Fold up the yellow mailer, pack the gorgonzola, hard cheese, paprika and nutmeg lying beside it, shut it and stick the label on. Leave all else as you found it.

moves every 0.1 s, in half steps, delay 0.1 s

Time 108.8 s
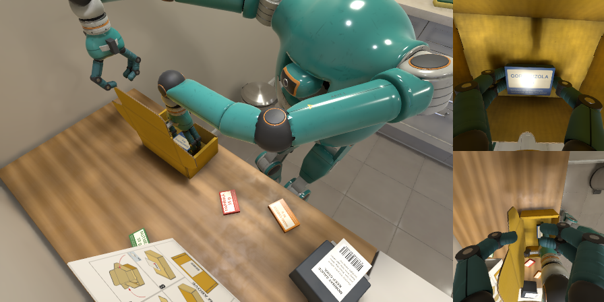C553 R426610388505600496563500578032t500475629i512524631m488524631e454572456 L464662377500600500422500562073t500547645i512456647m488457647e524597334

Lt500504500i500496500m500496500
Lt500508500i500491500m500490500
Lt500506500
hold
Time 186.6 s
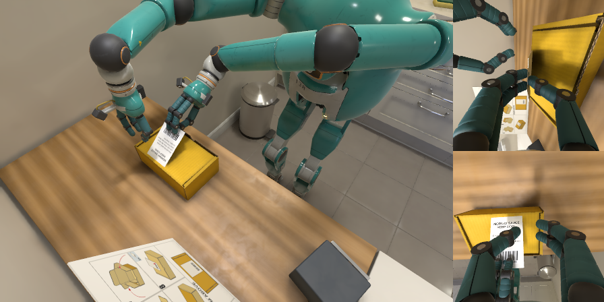C553 R440629358498600497424500565024t500478646i512520647m488519647e464578431 L463632364445553436535585540000t500507644i512493646m488493646e552570365

R537518492 L512534514509500492500
R551524492500500500500 L510532510511500491500
R552530493 L507526508509500492500i500505498
R545536495 L503522505506500494500
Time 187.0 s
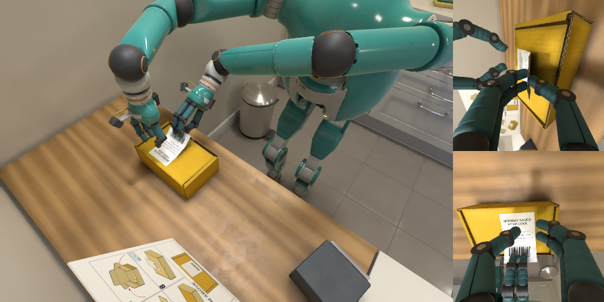C553 R449634357497600498424500565024t500478646i512520647m488519647e464580431 L466639367448560440540580546000t500507644i512493646m488493646e552573364

R529540497
R513542499 L500504500502500499500
R504534500 L500500500
R500526500
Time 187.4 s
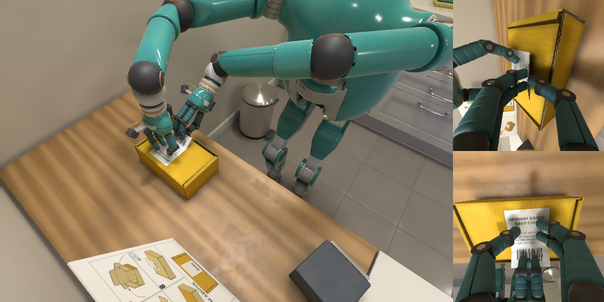C553 R454642356498600498424500565024t500478646i512520647m488519647e463584432 L466642367449563441541578548000t500507645i512493646m488493646e552575364

R500520500
hold
hold
Lt500496499i500503499m500503499
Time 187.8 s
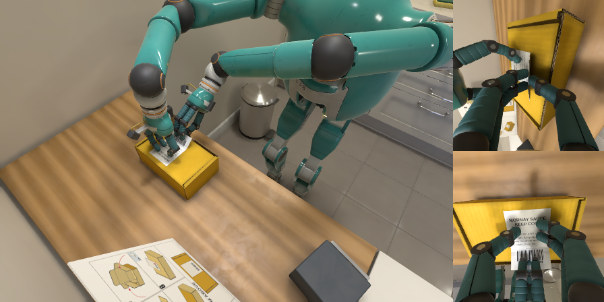C553 R454643356497600497424500565024t500479645i512520647m488520646e464585432 L466642368449563441541578548000t500507645i512493646m488494646e552575364

Rm500500501 Lt500499500i500501500m500501500
Lt500501500i500499500m500499500
Lt500502500i500498500m500498500
Lt500504500i500496500m500496500
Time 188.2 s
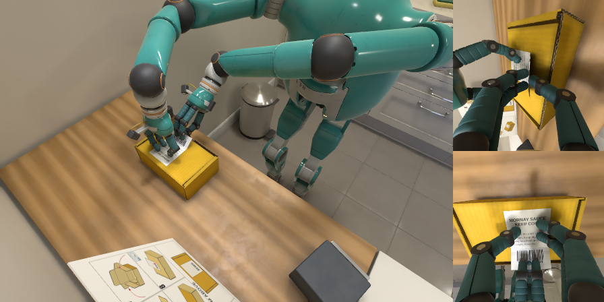C553 R454643356497600497424500565024t500479645i512520647m488520646e464585432 L466642368449563441541578548000t500508645i512492647m488493646e552575364

Rm500500502 Lt500504500i500495500m500495500
Lt500506499i500494500m500494500
Lt500506499
Lt500505499
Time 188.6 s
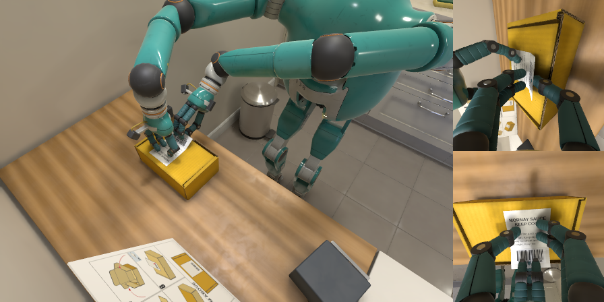C553 R454643356497600497424500565024t500479645i512520647m488520646e464585432 L466642368449563441541578548010t500515645i512487646m488487646e552575364

Rm500501502 Lt500503500
L500500500501500497500
L499498498512500489500
L496498498523500480500t500499500
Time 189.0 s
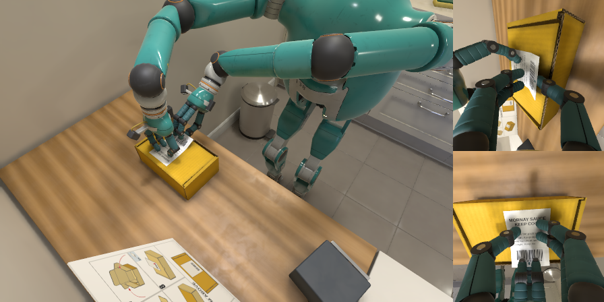C553 R454643356497600498424500565024t500479646i512520647m488520646e464585432 L466642367450564442543577548016t500519645i512485647m488486646e552575364

Rt500501500 L495498496528500477500
L496500498528500477500t500498500
L501500502525500479500
L503500505521500481500t500499500
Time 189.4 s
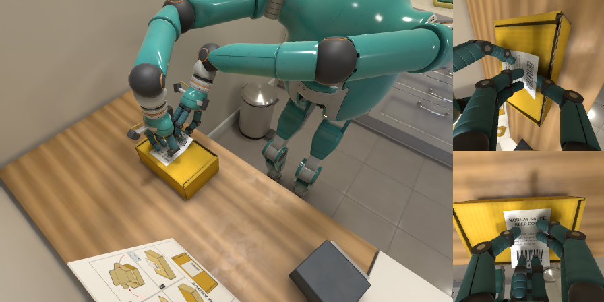C553 R454643356497600498424499565024t500479646i512520647m488520646e464585432 L466642367464584458555555563014t500517646i512485647m488486646e553576362

Rm500502502 L509500511515500487500
L515500519509500492500
L523500528t500501500
Rt500499500 L524498530
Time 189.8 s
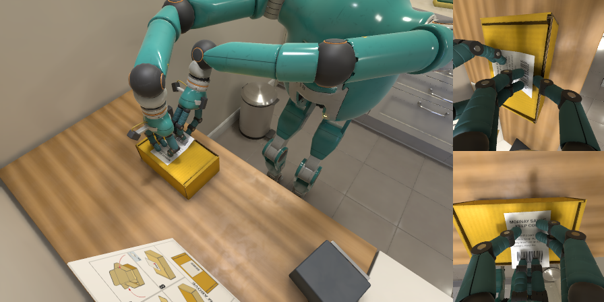C553 R455643356497600498424500565023t500480645i512520647m488519646e464585432 L468642370470589465558546567013t500516645i512485647m488486646e553577362

L513502515500500500500
L504502502
Rm500504502 L499502498
Rt500499501
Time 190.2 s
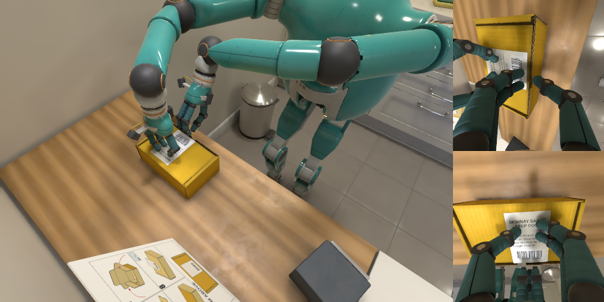C553 R455643356497600498424499565023t500480645i512520647m488519646e464585432 L471642373470589465558546567013t500516645i512485647m488486646e553575360

Rm500504503
hold
Rm500505503
L496504498
hold
Rt500498500
hold
Rm500506502
Rt500498501 L516488504t500509500i500491500m500491500
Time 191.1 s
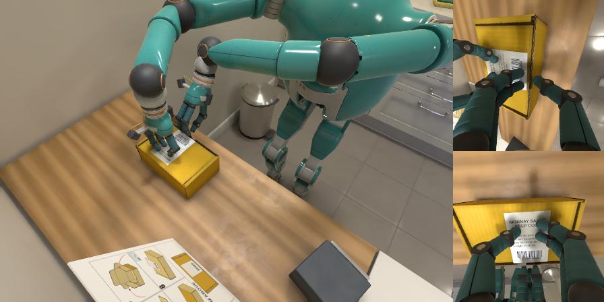C553 R455643356497600498424499565024t500479645i512520647m488519646e464585432 L471642373470589465558546567013t500516645i512485647m488486646e553575361

Rm500507503 L547468514t500513500i500487500m500486500
R498508501 L570460501
R497492499 L578468476
R506482510 L580474454
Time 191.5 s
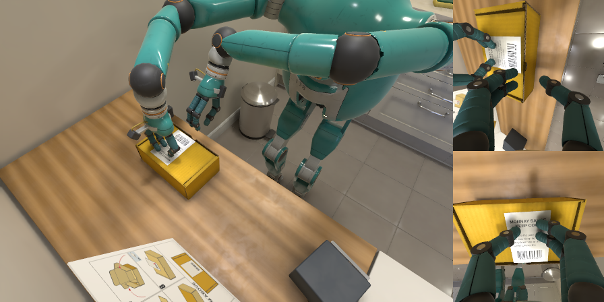C553 R455643356498600498424500565025t500478646i512520647m488520647e464585432 L483636374470589465558546567037t500528646i512474647m488474646e557569353

R523480528t500501500m500502500 L581476449
R529494534t500501499m500497498 L583478448
R518514524m500495498 L582480446
R507524508 L581482444
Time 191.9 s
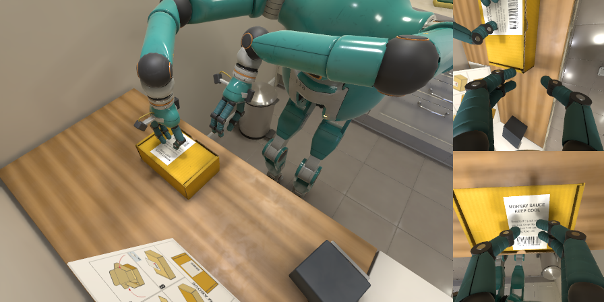C553 R459640361497600497424500565026t500478646i512520647m488523648e461583437 L500631363469589465558546567040t500529646i512472647m488472646e570562337

R501524502m500498499 L581482444
R500516500 L581480444e582474453
R500510500 L580480447
R501500502 L561486458
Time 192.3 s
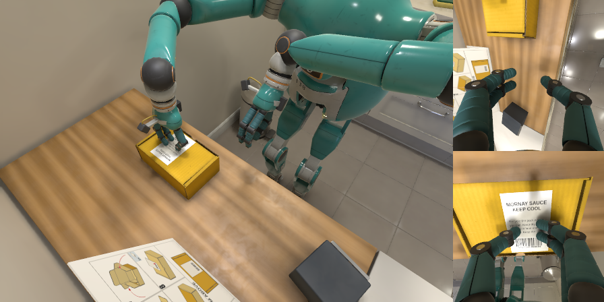C553 R459643362497600497424500565025t500478645i512520646m488520647e461584438 L518626351470589465558546567040t500529645i512472647m488472646e587556325

R502482503 L528496480
R510474513
R523482528
R525502532
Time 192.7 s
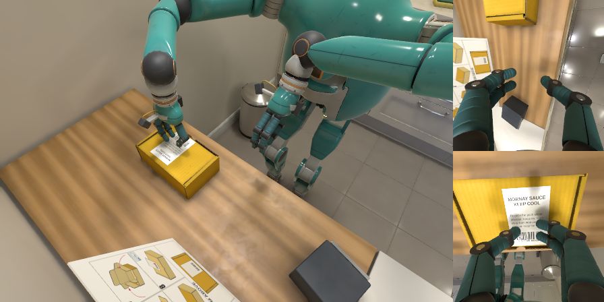C553 R461640364498600497424500565025t500478645i512520647m488520646e461583439 L524625347470589466558545567040t500529645i512472647m488472646e597555320

R515518519
R507524508
R501522502
R500516500
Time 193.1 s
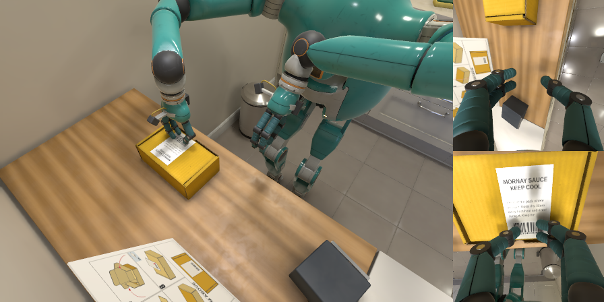C553 R464643367498600497424500565025t500478645i512520647m488520646e460583444 L524625347470589466558545568040t500529645i512472647m488472646e596555321

hold
R501498502
R502480503
R502472503
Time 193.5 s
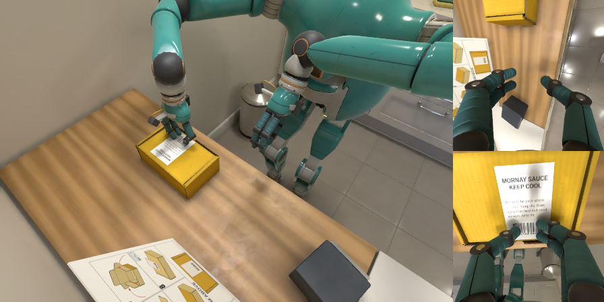C553 R464643368498600498424500565025t500478645i512520647m488520646e460584444 L524625347470589466558545568040t500529645i512472647m488472646e596555321

hold
R503496501
hold
hold
hold
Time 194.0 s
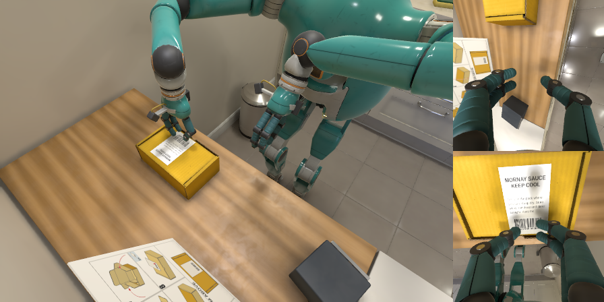C553 R465640368498600497424500565025t500478645i512520647m488520646e459582444 L524625347470589466558545567040t500529645i512472647m488472646e596555321

hold
L503500501
hold
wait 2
R487458510t500492500i500508500m500508500
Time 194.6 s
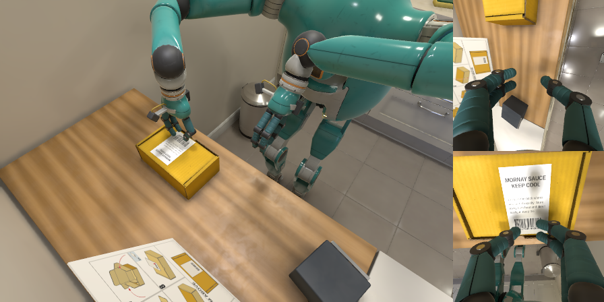C553 R465640368498600497424500565025t500478645i512520647m488520646e459582444 L524625347470589466558545567040t500529645i512472647m488472646e597555321

R472420523
R451420544t500494500
R435444560
R428454567
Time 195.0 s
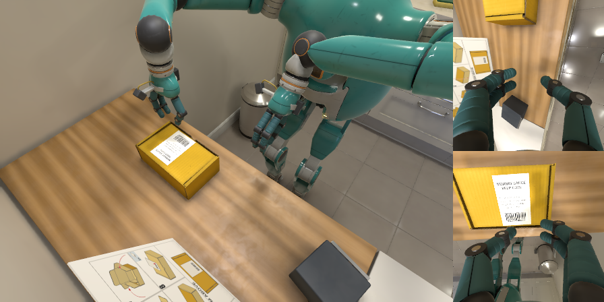C553 R457625375497600497424500565039t500471645i512527647m488527647e459576450 L525625347470589466558545567040t500529645i512472647m488472646e597555321

R425458571
R425460571
R432464567
R458478540
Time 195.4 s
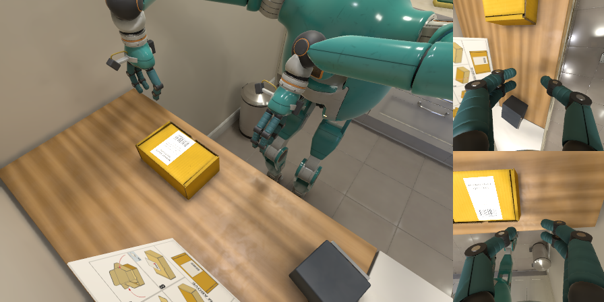C553 R439615392498600497424500565040t500471645i512528647m488528647e458571466 L524625347470589466558545567040t500529645i512472647m488472646e597555321

R486492512
hold
R500500500
hold
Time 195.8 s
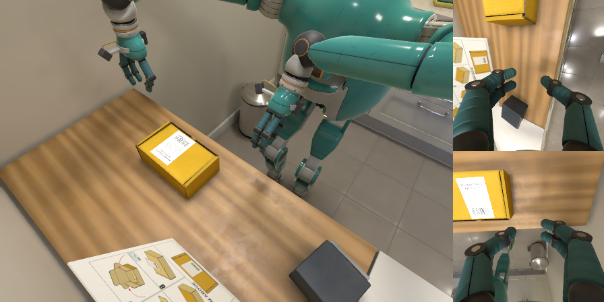C553 R437614394498600497424500565040t500471645i512528647m488528647e458570467 L524625347470589466558545568040t500529645i512472647m488472646e597555321

hold
hold
hold
hold
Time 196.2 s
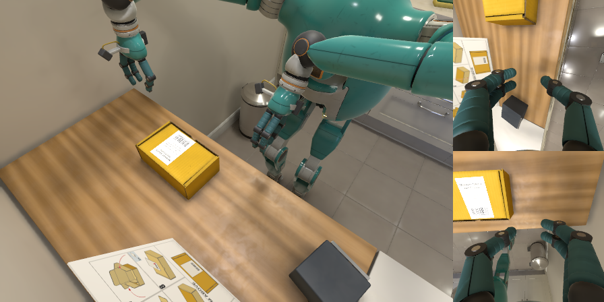C553 R437614394498600497424500565040t500471645i512528647m488528647e458570467 L524625347470589466558545568040t500529645i512472647m488472646e597555321

hold
hold
hold
hold
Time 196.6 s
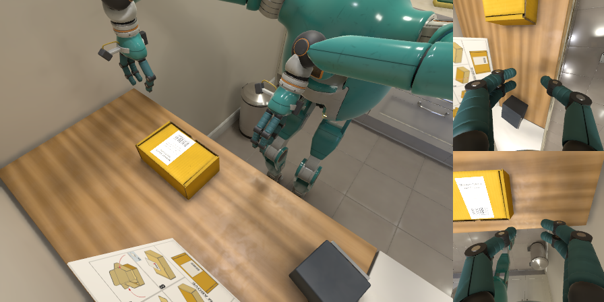C553 R437614394498600497424500565040t500471645i512528647m488528647e458570467 L524625347470589466558545567040t500529645i512472647m488472646e597555321

done
